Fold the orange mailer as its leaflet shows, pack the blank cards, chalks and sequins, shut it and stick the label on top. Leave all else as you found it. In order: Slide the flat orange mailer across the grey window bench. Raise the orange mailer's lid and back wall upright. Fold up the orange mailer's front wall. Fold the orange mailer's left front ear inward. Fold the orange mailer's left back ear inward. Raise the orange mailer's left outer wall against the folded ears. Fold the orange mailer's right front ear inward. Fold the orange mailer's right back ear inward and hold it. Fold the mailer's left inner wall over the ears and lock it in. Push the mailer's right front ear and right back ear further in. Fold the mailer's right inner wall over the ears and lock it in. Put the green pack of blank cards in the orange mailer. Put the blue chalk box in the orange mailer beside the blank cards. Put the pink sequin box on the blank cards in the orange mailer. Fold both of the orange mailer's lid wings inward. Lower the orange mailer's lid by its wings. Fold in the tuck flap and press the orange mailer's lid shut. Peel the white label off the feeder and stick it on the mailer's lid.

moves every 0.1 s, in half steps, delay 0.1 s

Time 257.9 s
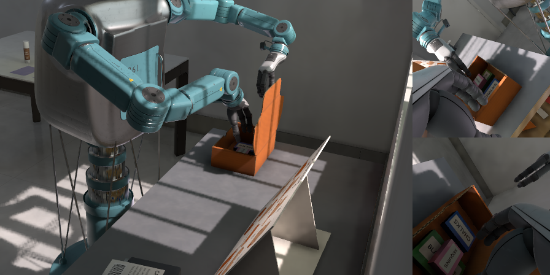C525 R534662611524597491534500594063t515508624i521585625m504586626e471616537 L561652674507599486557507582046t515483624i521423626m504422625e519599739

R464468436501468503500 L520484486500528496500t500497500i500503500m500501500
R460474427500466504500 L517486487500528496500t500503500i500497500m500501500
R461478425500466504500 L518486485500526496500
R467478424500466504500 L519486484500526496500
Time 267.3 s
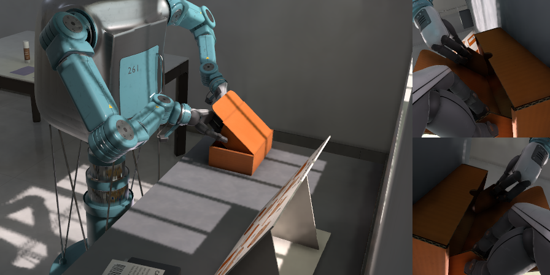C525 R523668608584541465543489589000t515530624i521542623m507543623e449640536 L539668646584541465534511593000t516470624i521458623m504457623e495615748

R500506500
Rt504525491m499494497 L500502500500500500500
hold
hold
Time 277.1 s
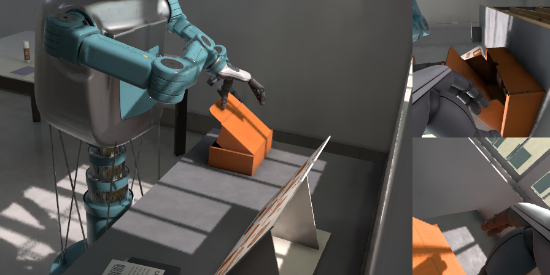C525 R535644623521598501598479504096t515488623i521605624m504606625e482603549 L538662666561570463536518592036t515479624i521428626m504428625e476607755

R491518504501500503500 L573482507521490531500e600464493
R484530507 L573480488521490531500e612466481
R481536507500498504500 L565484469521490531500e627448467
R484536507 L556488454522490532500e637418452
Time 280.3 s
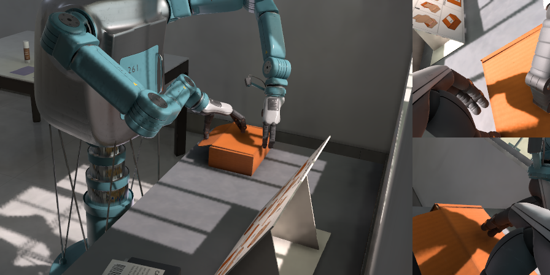C525 R523672628524595521594472518096t515487622i521605624m504606625e468626542 L556672617501599515505485599037t514480624i521428626m504428625e545573685

R500518500519474476500
R500516500518472478500 Lt502497500
R500516500518472478500t499503501e459526475
R498516499521474477500e449538483 Lt503497500
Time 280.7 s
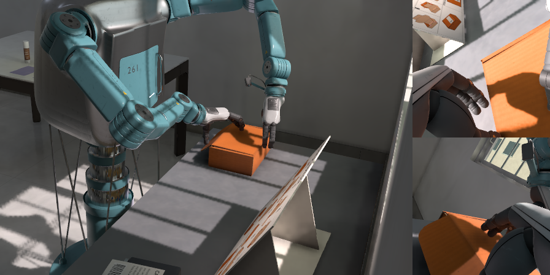C525 R522674629531588536586458529096t518486622i521605624m504606625e462629537 L556671617501599515505485599037t514480625i521428626m504428625e545573685

R498518496522478476500t496505501e431558493
R497518493524482475500t496505501 Lt503497499
R499518490528484477500t494505501
R503520488519490484500t492505501
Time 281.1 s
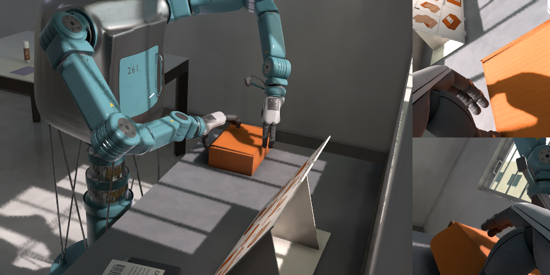C525 R521675630536574557572439534096t521488623i521606624m504606625e445643536 L556672617501599515505485599037t514480624i521428626m504428625e545573685

R506514487t491506500 Lt503497500
Rt490505500 Lt504497500
Rt491503499 Lt504497500
Rt492503500
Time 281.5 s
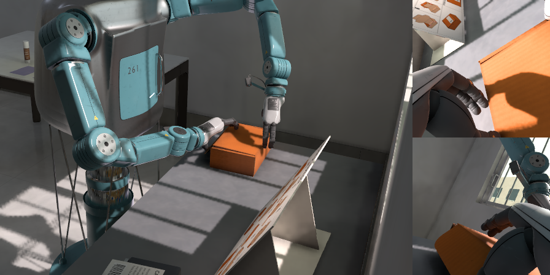C525 R520677629537569563568434532096t517491623i521606624m504606625e439647539 L556672617501599515505485599036t514479624i521428626m504428625e545573685

hold
Rt493504501 Lt504497500
Lt505497500
hold
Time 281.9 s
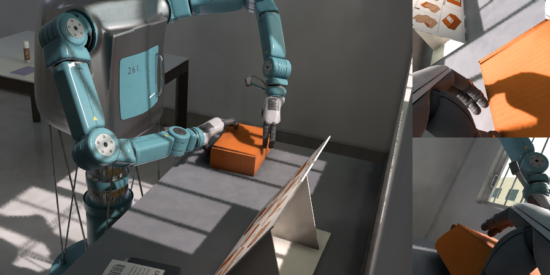C525 R520677629538568563568434532096t515490623i521606624m504606625e439648539 L556672617501599515505485599036t514479624i521428626m504428625e545573685

Rt495504500 Lt505497501
Rt495503500
hold
Rt496503500 Li500500499
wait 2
R511498493499500497500t496502500
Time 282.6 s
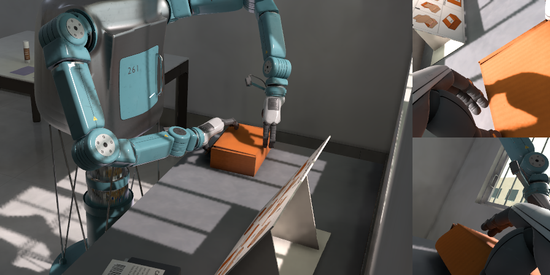C525 R520677629538568563568434532096t515491623i521606624m504606625e439648539 L556671617501599515505485599036t515479625i521428625m504428625e545573685

R519498488500500496500
R524496484500502496500 Lt505497499i500500501
R524494484502504497500
R524488484504508498500 Lt504497499
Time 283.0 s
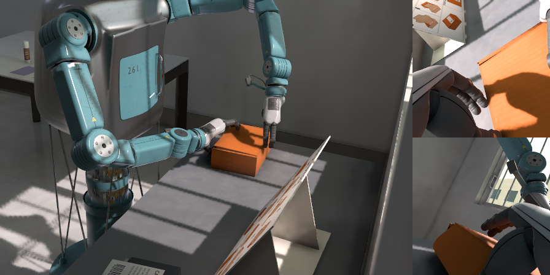C525 R523677627539567563567433531096t516490623i521606624m504606625e438649541 L556671617501599515505485599036t516479625i521427625m504428625e545573685

R522486487503510499500 Li501500500
R520480491495514501500
R518476494486516503500
R515474498479516504500e571438464 Lt503497500
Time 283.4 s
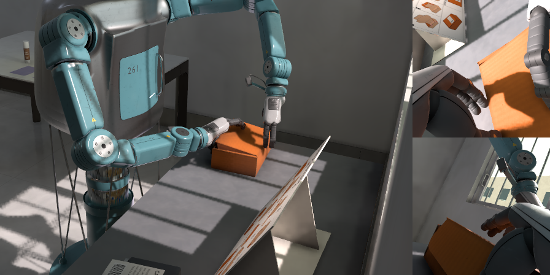C525 R526675626543567561570433526096t515490622i521606624m504606625e439648540 L556671617501599515505485599036t516479624i521427625m504428625e545573685

R512474500477512503500e573436472
R511474502477508503500 Li501501500
R510476503477506503500t497503500 L495514504
R510476503476502504500
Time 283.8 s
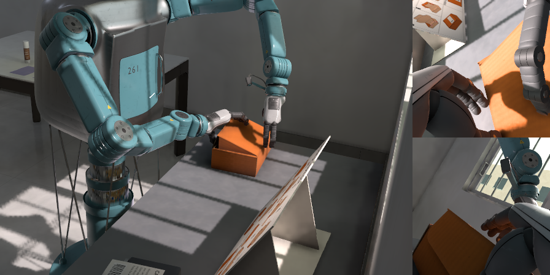C525 R527670626545577545574439529096t514490622i521606624m504606625e455634534 L556671617501599515505485599036t515479624i521427625m504428625e545573685

R510474506477500507500 L494514506
R515476507477496512500t498502500 L494514506t504496501
R518480509473494517500 Lt504496501
R521484508471492520500 L494514506i499500500
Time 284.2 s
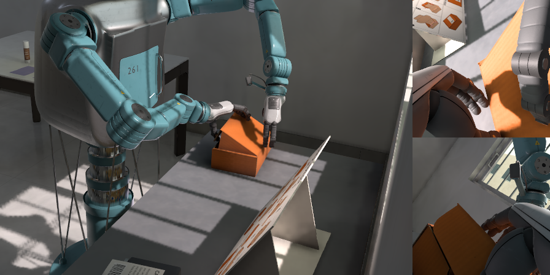C525 R529666627540586533578450538096t514491622i521606624m504606625e467621535 L556671617501599515505485599036t514479624i522428625m504428625e545572685

R525488508470494522500t498502501e571396534
R528494503473494521500t499502501
R529498502478494521500 Lt506497500
R523502500485494517500i501496502
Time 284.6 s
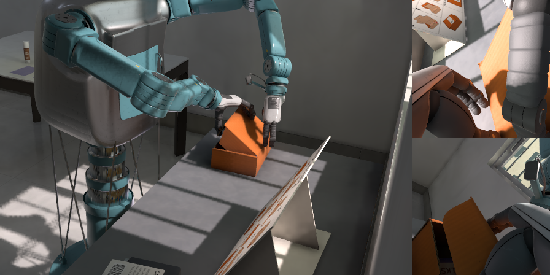C525 R532664628526595518582469549096t517487622i520610623m504606625e478603541 L556670617502599515505485599035t513478625i521428625m504428625e544572685

Rt496506501i501494502
Rt495505501 Lt507497499
R504502498496500502500i502494502
Ri502493503 Lt508498500
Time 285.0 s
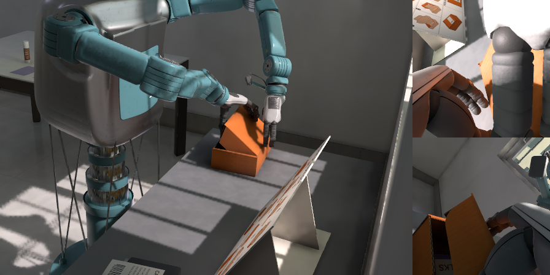C525 R534664628521597515582475551096t517489622i520609623m504606625e480600543 L556670617502599515505485599035t513478624i521428625m504428625e544572685

Rt495505500i501492503 Lt508498500
Rt494505501i501492503
Rt495504500i501492503
Rt495504500i501492503 Lt509498500
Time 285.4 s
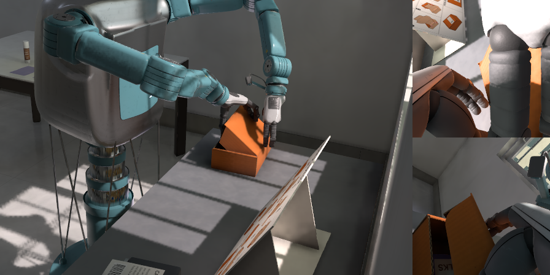C525 R534664628520597514583475551096t515490622i522607624m504606625e480600543 L556671617502599515505485599036t514478624i521428625m504428625e544572685

Ri500493502
hold
Ri499494502
Lt509498501
